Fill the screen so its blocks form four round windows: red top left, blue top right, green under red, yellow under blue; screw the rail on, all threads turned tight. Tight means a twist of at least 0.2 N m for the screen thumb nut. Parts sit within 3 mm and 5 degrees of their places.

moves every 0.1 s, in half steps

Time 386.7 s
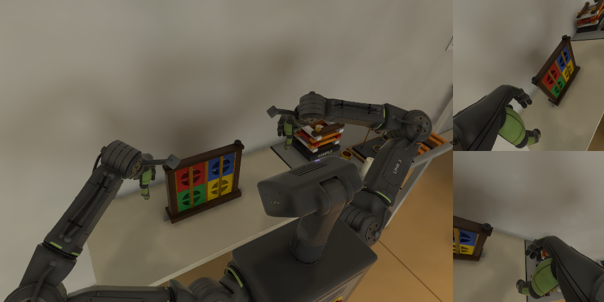C541 R558654452500600500493500600052t515513624i524580625m507581625r490540566l479539559e637617426 L456652394500600500507500400053t515487624i523420625m506419626r490460566l479461560e427635307

hold
hold
hold
hold
hold
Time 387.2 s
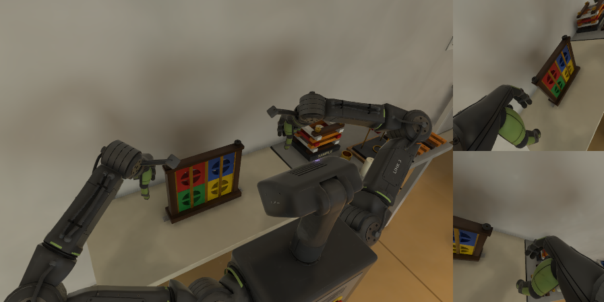C541 R558654452500600500493500600052t515513624i524580625m507581625r490540566l479539559e637617426 L456652394500600500507500400053t515487624i523420625m506419626r490460566l479461560e427635307

done
